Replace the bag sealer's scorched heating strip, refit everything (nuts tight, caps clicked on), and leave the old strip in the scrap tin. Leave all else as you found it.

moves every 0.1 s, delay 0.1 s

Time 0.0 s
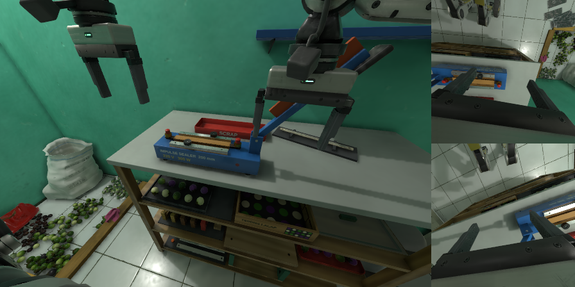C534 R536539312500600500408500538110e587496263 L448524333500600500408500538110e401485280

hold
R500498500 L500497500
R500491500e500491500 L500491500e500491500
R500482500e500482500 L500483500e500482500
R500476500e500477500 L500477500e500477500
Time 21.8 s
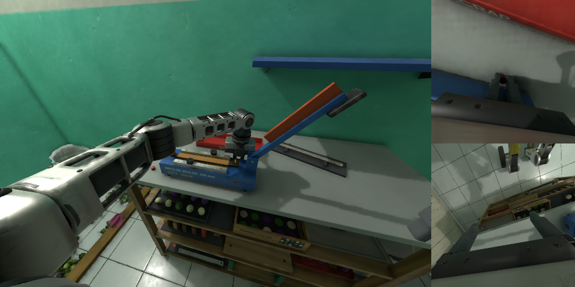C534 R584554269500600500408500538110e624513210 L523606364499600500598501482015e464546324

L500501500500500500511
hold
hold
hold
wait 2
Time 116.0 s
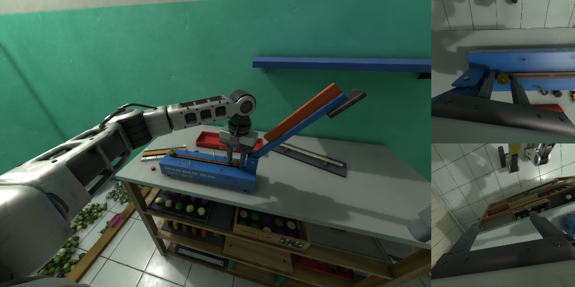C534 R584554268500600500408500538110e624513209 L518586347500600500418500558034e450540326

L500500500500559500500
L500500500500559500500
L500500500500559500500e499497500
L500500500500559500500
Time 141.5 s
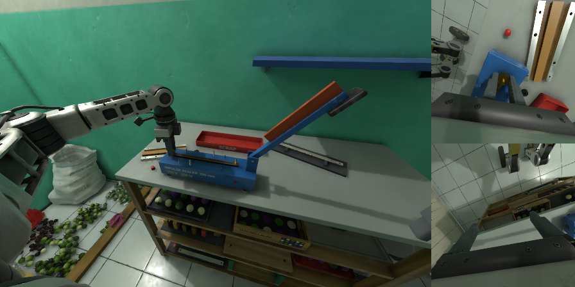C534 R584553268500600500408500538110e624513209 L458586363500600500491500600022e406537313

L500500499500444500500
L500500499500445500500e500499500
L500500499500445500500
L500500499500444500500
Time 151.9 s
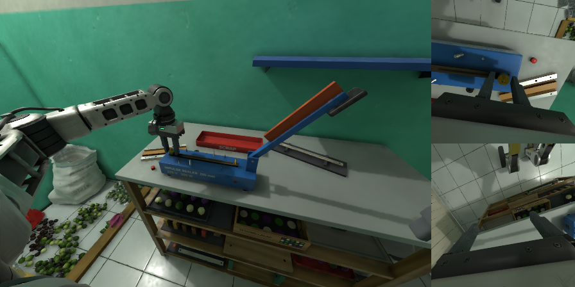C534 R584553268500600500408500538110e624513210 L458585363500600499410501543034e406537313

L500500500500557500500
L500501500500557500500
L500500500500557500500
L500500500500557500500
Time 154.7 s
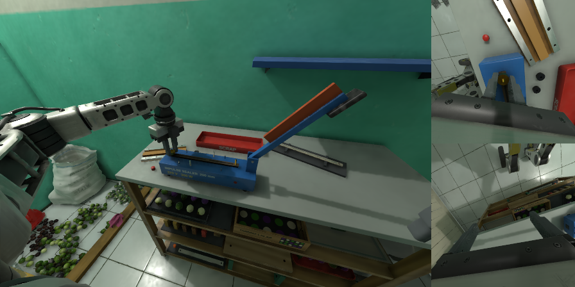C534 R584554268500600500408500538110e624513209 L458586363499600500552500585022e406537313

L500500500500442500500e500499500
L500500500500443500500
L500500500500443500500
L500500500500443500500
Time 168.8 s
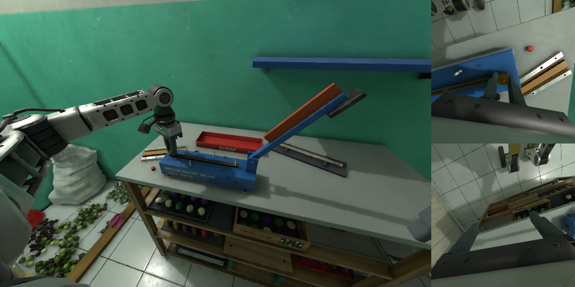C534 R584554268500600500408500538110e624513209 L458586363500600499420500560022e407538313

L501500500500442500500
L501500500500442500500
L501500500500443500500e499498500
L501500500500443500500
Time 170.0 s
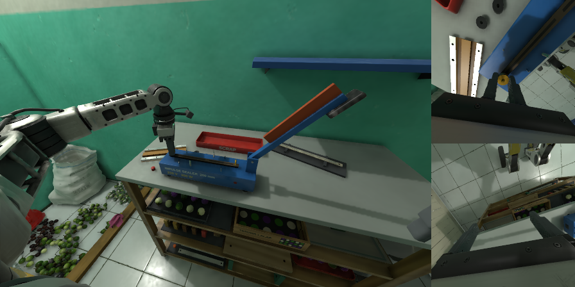C534 R584554269500600500408500538110e624513210 L458585363500600500527500404022e406538313

L500499500500498500500
hold
L500498500500501500500
L500491500500508500500
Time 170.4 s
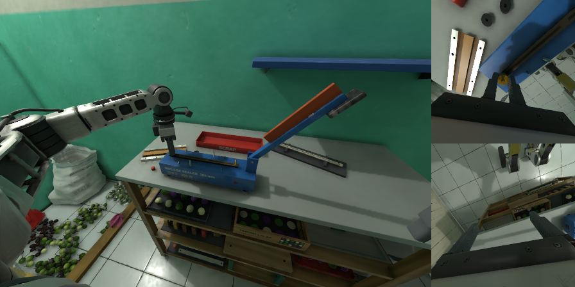C534 R584554268500600500408500538110e624513209 L458585363500600500531500405022e406538312

L499482500500516500500
L495476500500523500500
L488476500500528500500
L476487501500532500500
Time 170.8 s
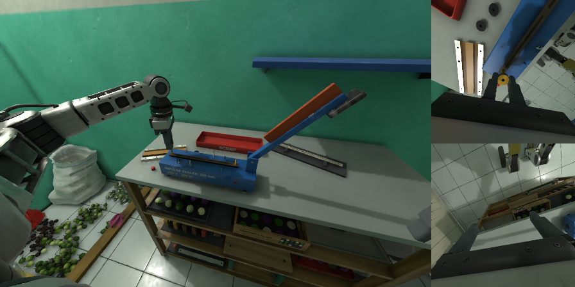C534 R584554268500600500408500538110e624513209 L456577363500600501505501400022e406536313

L466501501500535500500
L461517501499540500500
L461529501500545500500
L463536501500547500500
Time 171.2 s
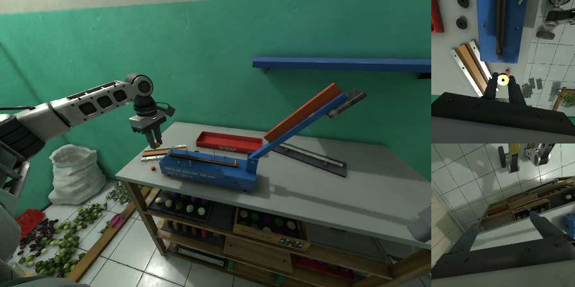C534 R584554268500600500408500538110e624513210 L442579363501600500452500412022e400536307

L464537501500546501500e484502483
L466538501500545501500
L471536501501544500500
L480532500500536500500
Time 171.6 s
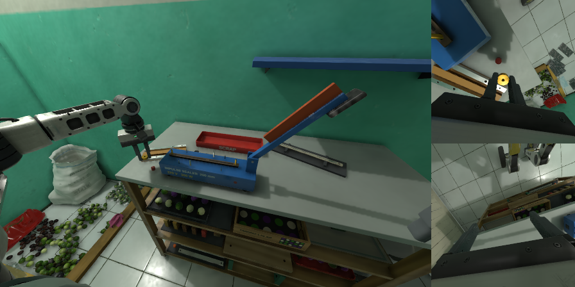C534 R584554268500600500408500538110e624513209 L427595364500600499408500461022e393538301

L490525500500526500500
L498516500500516500500
L500509500500509500500
L500503500500504500500
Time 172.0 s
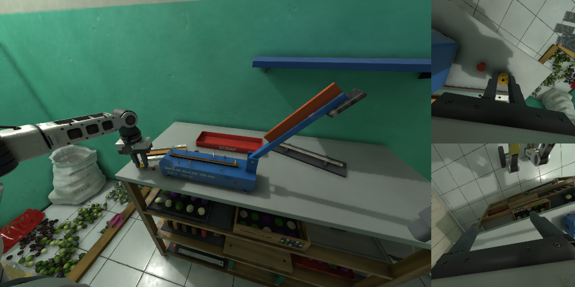C534 R584554268500600500408500538110e624513209 L423605364500600499400500494022e392540299

L500501500
hold
hold
L500501500500500500511
hold
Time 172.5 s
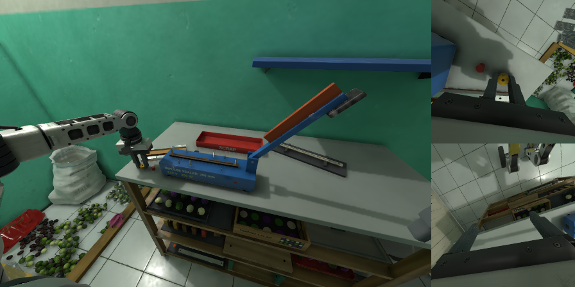C534 R584554268500600500408500538110e624513210 L423605364500600499400500497022e392540300

hold
hold
L500495500500503500500
L500486500500508500500
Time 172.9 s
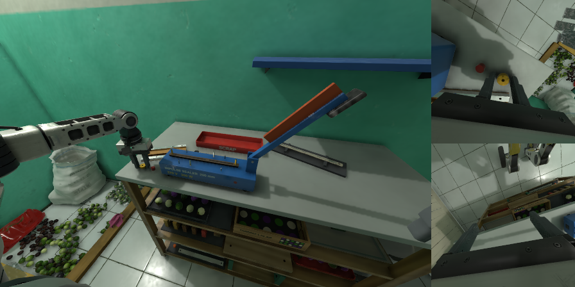C534 R584554268500600500408500538110e624513209 L423606364500600499400500497033e392540300

L500479500500512500500
L501476500500514500500
L503473499500517500495
L508466499500522500500
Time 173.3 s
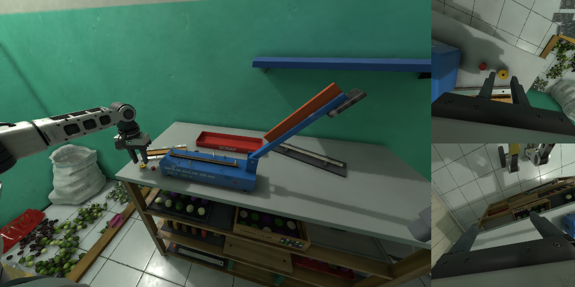C534 R584554268500600500408500538110e624513210 L423598364500600499401500512033e392539299

L519464498500527500500
L532468496500530500500
L542476495500531500500
L548484494500531500500e516495518
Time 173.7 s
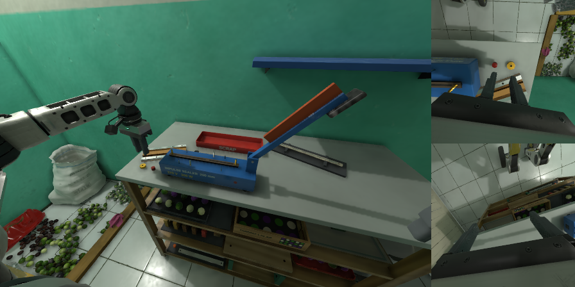C534 R584554268500600500408500538110e624513210 L431584363500600500413500549028e394536302

L551491493500532500500
L551494493500532500500
L551495493499532500500
L551495494500531500500
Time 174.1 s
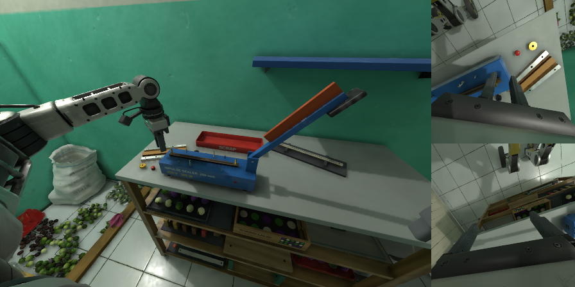C534 R584554268500600500408500538110e624513210 L452578360500600500445500583028e402535309

L551495494500531500500
L551495493500531500500
L548497494500530500500
L543501494500527499500e530496514
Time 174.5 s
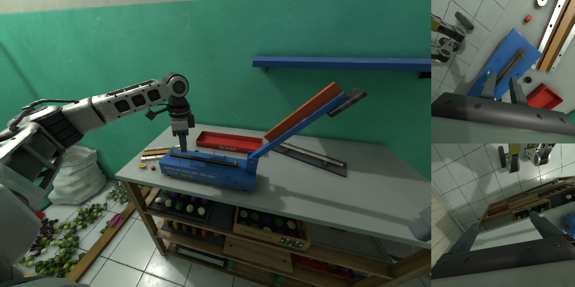C534 R584554268500600500408500538110e624513210 L474576357499600500488500599028e416535318

L531506496500521499500e522498509
L516511498500515500500
L505512499500509500500
hold
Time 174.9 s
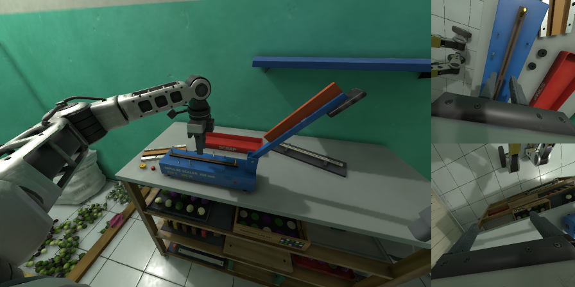C534 R584554269500600500408500538110e623513210 L488578355499600500521500598028e425535322

hold
L500500500500500500500
hold
L500503501
L499507501500500499500
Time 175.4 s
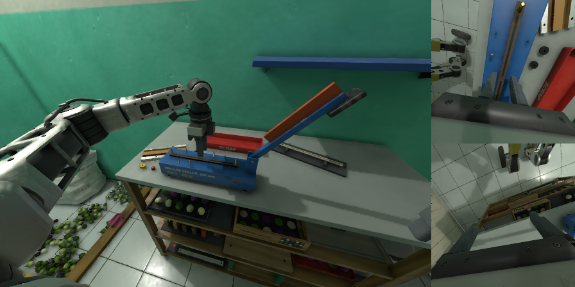C534 R584554268500600500408500538110e624513209 L488580355499600500525500597028e425536322

L499512501
L499516500
L500517500
L500513500
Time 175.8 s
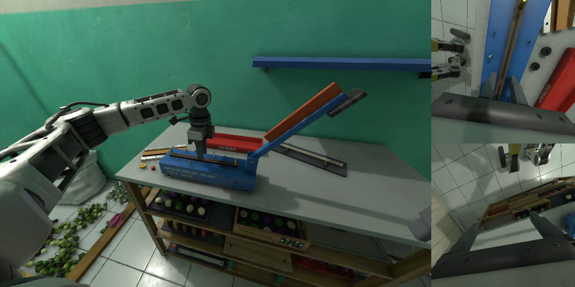C534 R584554268500600500408500538110e624513209 L488584355500600500525500597028e424538322

L500506500
L500502500
hold
hold
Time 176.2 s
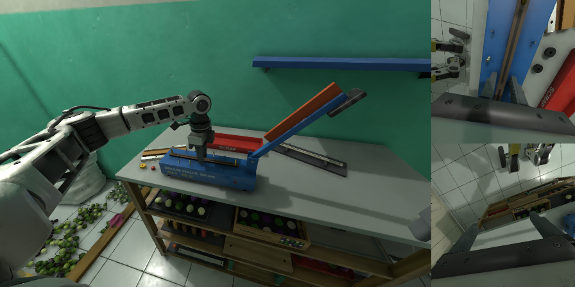C534 R584554268500600500408500538110e624513210 L488588355500600500525500597028e424539322

L500500500500501500472
hold
hold
hold
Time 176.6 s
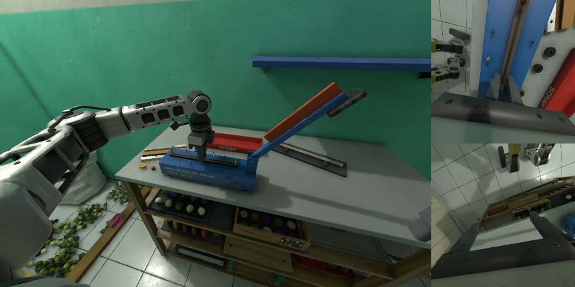C534 R584554268500600500408500538110e624513209 L488588355500600500525500597015e424539322

L500498500
L500490500
L500481500
L498477501500499500500
L495477505500498500500
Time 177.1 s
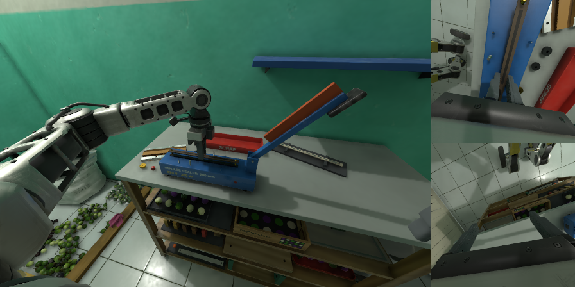C534 R584554268500600500408500538110e624513209 L488583355500600500525500597015e424538322

L484485515500495500500
L472494526500493500500
L463502533500492500500
L459505537500491500500
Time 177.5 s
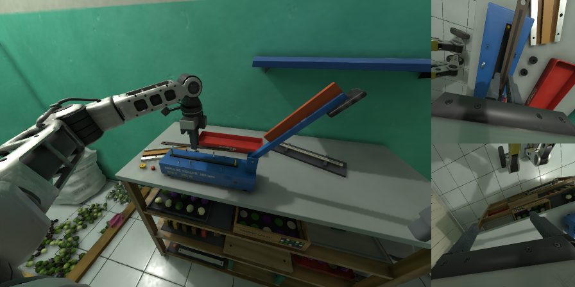C534 R584554268500600500408500538110e624513209 L479578363500600500518500598015e422536321

L459509538500490500500e495498498
L460513536500490500500
L464522532501491501500
L470531527501492501500
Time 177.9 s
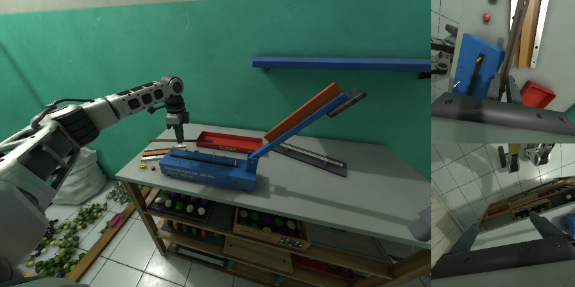C534 R584554269500600500408500538110e624513209 L462582379501600499503501600015e420536320

L483531517501493500500
L493525508501495500500
L498514502
L500505501500499500500
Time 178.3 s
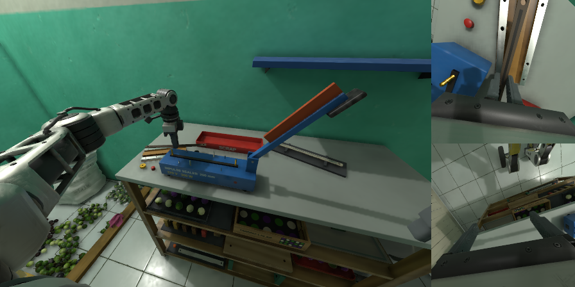C534 R584554268500600500408500538110e624513209 L455594385500600500494500600015e422540321

hold
hold
hold
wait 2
L501499499
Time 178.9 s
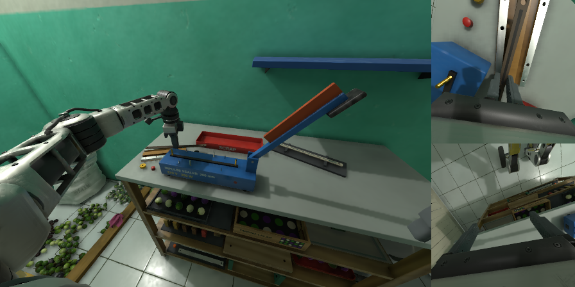C534 R584554268500600500408500538110e624513209 L455595385500600500494500600015e422541321

hold
hold
hold
B502500496
B507500483
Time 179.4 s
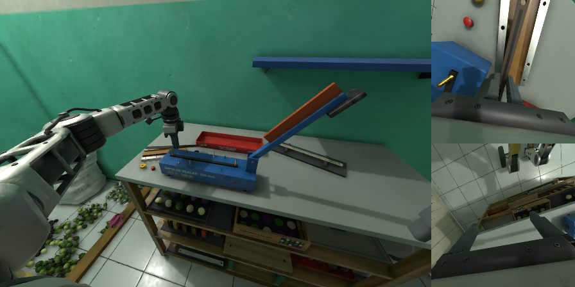C534 R584554268500600500408500538110e624513210 L456594385500600500494500600015e422541321

B513500465
L502501501 B520499450
R501501500 B524498440
L502500501 B526498435
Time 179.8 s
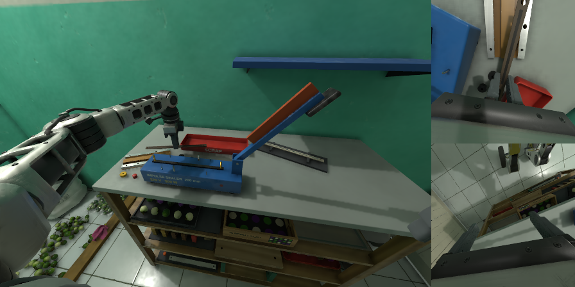C534 R584554268500600500408500538110e623513211 L456594385501600500494500600015e420541318

R501500499 B525499437
B521499446
B516499459
L499499499 B509500476
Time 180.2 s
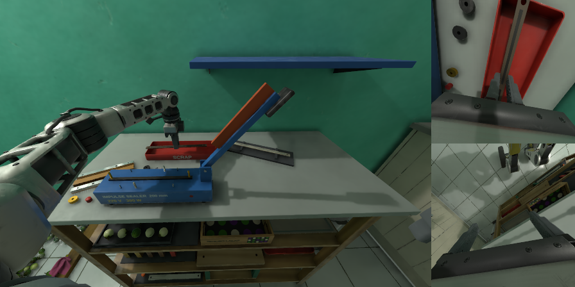C534 R584554268500600500408500538110e623513210 L456595385500600499494501600015e421541319

R499500500 L498500499
R498499501 L497500499
hold
hold
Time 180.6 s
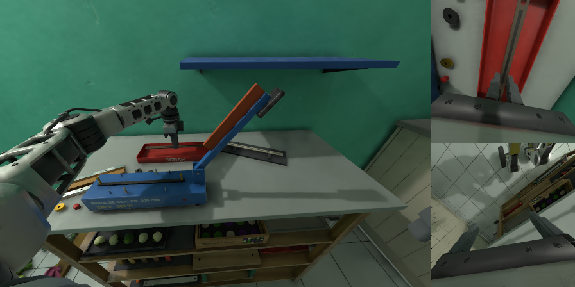C534 R584554269500600500408500538110e624513209 L456594385500600500494500600015e423541321

hold
hold
L500509500
L500518500
